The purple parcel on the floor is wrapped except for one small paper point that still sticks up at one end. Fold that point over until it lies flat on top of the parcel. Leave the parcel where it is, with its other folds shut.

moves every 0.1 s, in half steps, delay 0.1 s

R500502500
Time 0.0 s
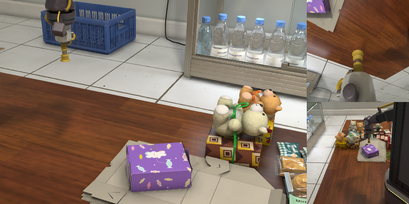C527 R446589481500600500407500463040e428531467

R515502497500498500500
R539502490500492500500
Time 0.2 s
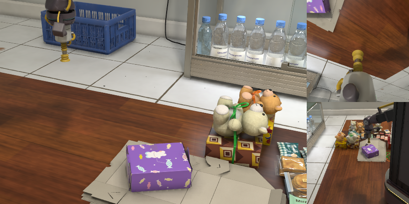C527 R447589481500600500407500462040e429531467

R569502483500486500500
R590502480500482500500
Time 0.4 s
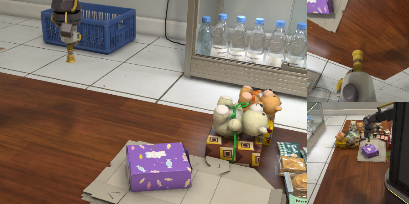C527 R454589479500600500409500458040e435532466

R603504476500480500500
R607504475500478500500
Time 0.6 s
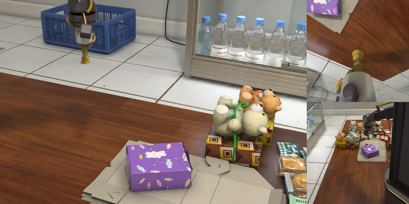C527 R465590476500600500413500451040e445532464

R607504475500478500500
R607506475500478500500
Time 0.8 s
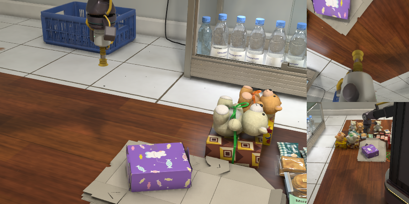C527 R476590474499600500417500444040e456533463

R607510475500478498500
R607510475498480498500
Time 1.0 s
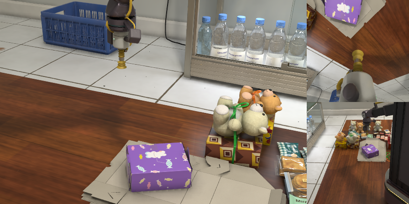C527 R488591471500600501422500438040e467534461

R605512475498480500500
R607514475500478500500
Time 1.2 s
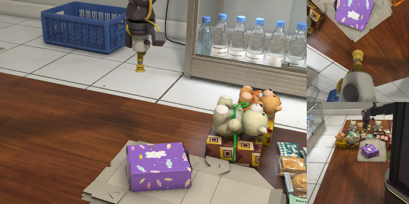C527 R499592468500600500427500432040e478535459

R605518475500478500500
R605520475500478500500
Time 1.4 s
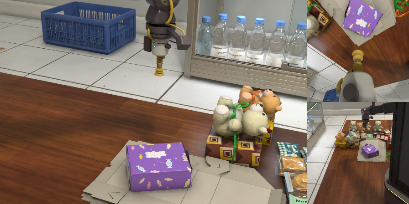C527 R511593465500600500433500426040e489537457

R597522477500480500500
R586522479500484498500
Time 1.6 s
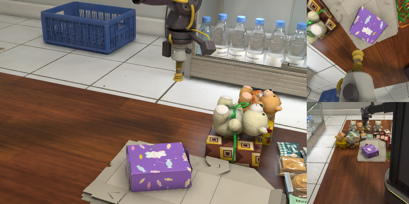C527 R522595463499600500439500421040e500539455

R566520485500486498500
R549516488500490500500
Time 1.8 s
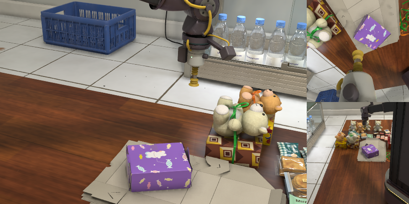C527 R529598461500600500443500418040e507541454

R528510493498494500500
R511504498
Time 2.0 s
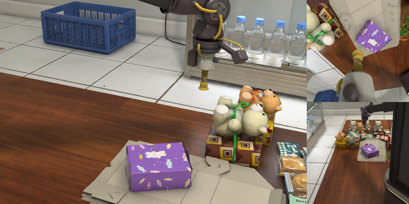C527 R533599460500600500445500416040e511543453

hold
R500502500
R500502500
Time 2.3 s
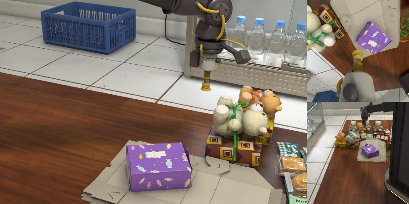C527 R533599460500600500445500416040e511543453

hold
R500502500
R500510500e500506500
R500522500e500520498
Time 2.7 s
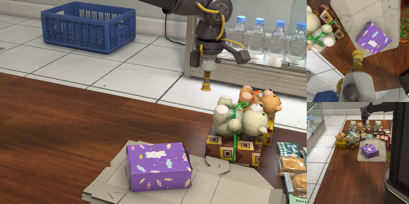C527 R533599460500600500445500416040e511543453

R500534500e500532498
R500544500e500542498
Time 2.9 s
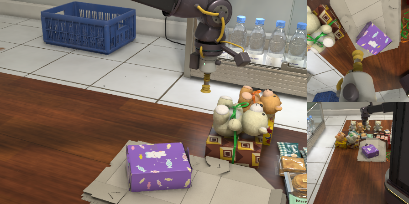C527 R533602460500600500445500416040e511547453

R500552500e500548500
R500558500e500554500
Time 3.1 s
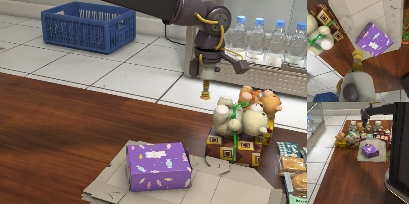C527 R533607460500600500445500416040e511552453

R500552500e500548500
R500546500e500542500
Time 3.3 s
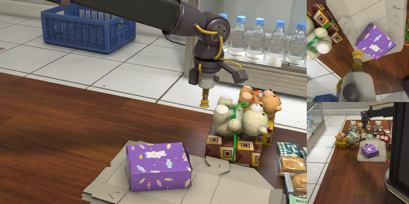C527 R533613460500600500445500416040e511558453

R500542500e500540500
R500544500e500542498
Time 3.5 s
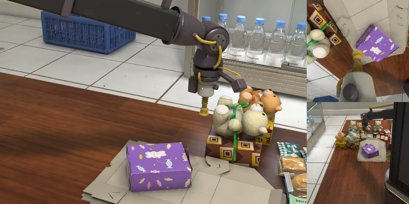C527 R533617460500600500445500416040e511562453

R500546500e500544498
R498546500e498544500
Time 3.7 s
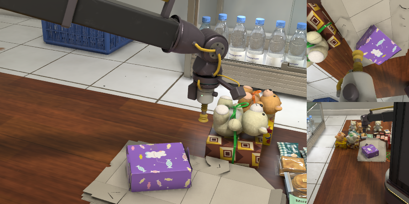C527 R533622460500600500445500416040e511567453

R498548500e498544500
R500542500e500540498
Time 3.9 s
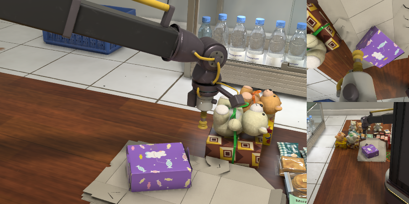C527 R533627460500600500445500416040e511572453

R502540500e502538498
R500540500e500538498
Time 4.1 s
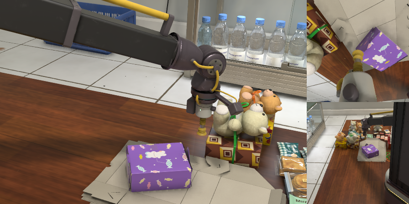C527 R533631460500600500445500416040e511576453

R500532500e500530498
R500516500
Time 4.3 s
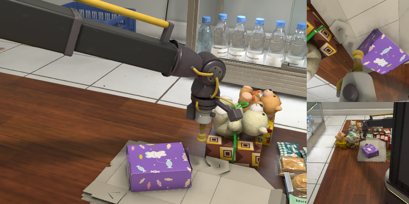C527 R533636460500600500445500416040e511580453

hold
hold
